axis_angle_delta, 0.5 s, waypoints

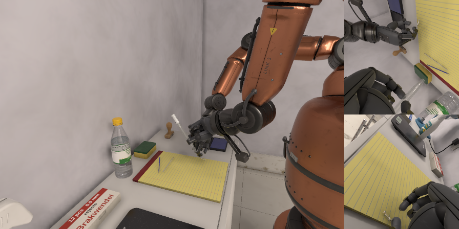R 495 54 28, 0 0 -100, 34 94 0, 7, tips 15 26 91, 15 53 92, 5 37 62, -9 34 56. L 506 230 174, 83 22 -51, -19 98 11, 0, tips 14 -29 90, 16 -46 91, 6 -36 56, -9 -35 49. Camera 350 711 425, 36 -88 -32, -93 -37 -3

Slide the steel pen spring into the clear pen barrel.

right position: 0.5 0.2 -2.8; rotation: 0.00 0.04 -1.00 0.5; gripper: 0.6; thumb: 0.0 0.0 0.0; index: 0.0 0.0 0.0; middle: 0.0 0.0 0.0; ring: 0.0 0.0 0.0
left position: 0.0 -0.2 -0.1; rotation: 0.69 -0.63 -0.35 0.1; gripper: 0.0; thumb: 0.0 -0.2 -0.1; index: 0.0 0.2 -0.1; middle: 0.0 0.0 0.0; ring: 0.0 0.0 0.0
